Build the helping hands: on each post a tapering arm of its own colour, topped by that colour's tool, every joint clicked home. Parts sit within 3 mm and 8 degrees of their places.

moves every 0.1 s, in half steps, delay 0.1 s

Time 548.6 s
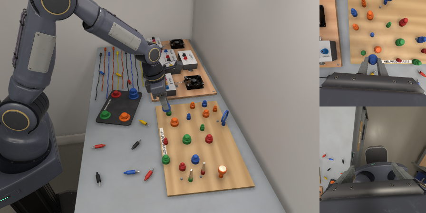C540 R395592311500600500410500456110e318528324 L503648427524597500502500400025e441538395

L418494590
L420494590
L420496588
L420496590
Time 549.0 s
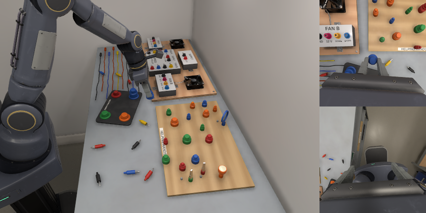C540 R395592311500600500410500456110e318528324 L487647446524597500502500400025e438537398

L423498587
L429504580
L445510560
L460510539
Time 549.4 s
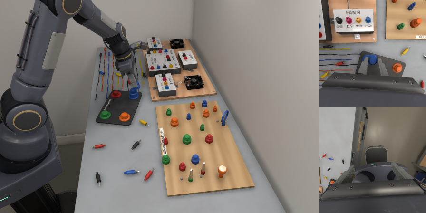C540 R395592311500600500410500456110e318528324 L472647463524597500502500400025e441540404

L483504516
L495500505
hold
hold
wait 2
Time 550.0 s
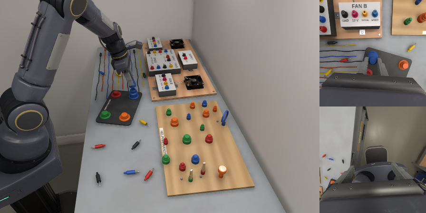C540 R395592311500600500410500456110e318528324 L469648466524597500502500400025e443542407

L499500498
hold
L499500498
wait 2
L500508500
L498518499
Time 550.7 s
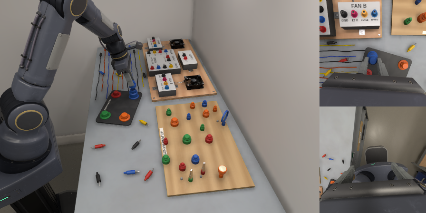C540 R395592311500600500410500456110e318528324 L469649466524597500502500400025e443542407

L498520499
L498514499
L498510499
L498512499
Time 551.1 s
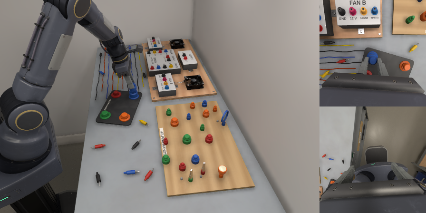C540 R395592311500600500410500456110e318528324 L469652466524597500502500400025e445543408

L498516499
L498520499
L498522499
L500526500
